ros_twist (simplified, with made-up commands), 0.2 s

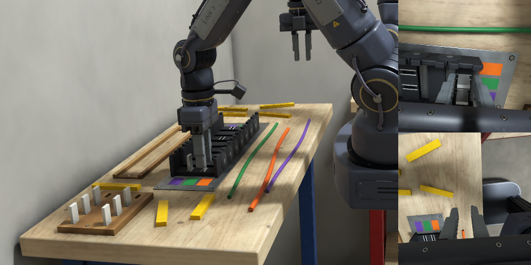R 297 -360 173, 0 0 -100, -100 2 0, 20. L 438 166 38, 0 0 -100, 1 100 0, 30. Base. Camera 42 1360 421, 31 -92 -25, -95 -30 -8

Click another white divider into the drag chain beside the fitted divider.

right_twist: {linear: {x: -0.003, y: 0.001, z: 0.001}, angular: {x: 0.00, y: 0.00, z: 0.00}}
right_gripper: {position: 0.020}
left_twist: {linear: {x: -0.001, y: 0.000, z: 0.001}, angular: {x: 0.00, y: 0.00, z: 0.00}}
left_gripper: {position: 0.035}
cmd_vel: {linear: {x: 0.000, y: 0.000}, angular: {z: 0.00}}
